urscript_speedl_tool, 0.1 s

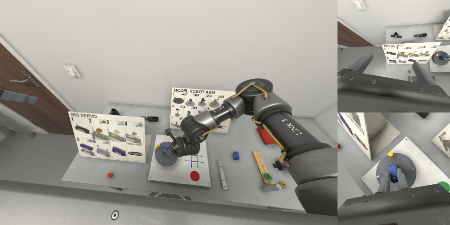R -8 605 242, -39 88 28, 59 0 81, 19. L -443 205 247, -2 84 54, 93 22 -30, 110. Base. Head 5 50. Camera 727, 0 77 64, 100 0 0

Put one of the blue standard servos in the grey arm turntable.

speedl(in_tool([-0.007, 0.001, 0.011, 0.00, 0.00, 0.00]), a=5) # right
rq_move(254) # right
speedl(in_tool([0.000, 0.000, 0.000, 0.00, 0.00, 0.00]), a=5) # left
rq_move(0) # left
set_base([0.000, 0.000, 0.00])
set_head([0.00, 0.00])
